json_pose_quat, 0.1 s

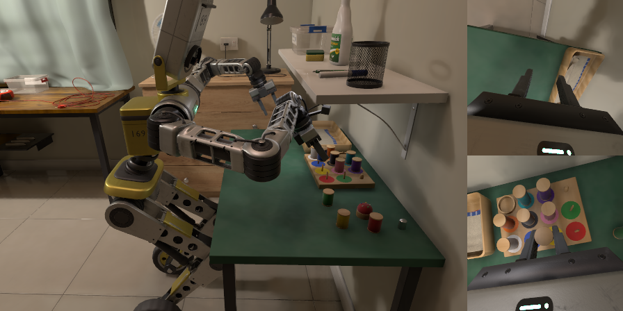R 528 -114 794, 58 -2 -82, -2 -100 1, 29. L 408 294 830, 42 -3 -91, 90 -6 42, 49. Base. Camera 246 -1012 1212, -1 91 -42, 100 0 -3
{"right": {"position": [0.528, -0.114, 0.794], "rotation": [0.006, 0.953, -0.007, 0.302], "gripper": 0.029}, "left": {"position": [0.408, 0.294, 0.830], "rotation": [0.157, 0.713, 0.667, 0.148], "gripper": 0.049}, "base": [0.000, 0.000, 0.000]}

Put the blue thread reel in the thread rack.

{"right": {"position": [0.528, -0.090, 0.794], "gripper": 0.000}}
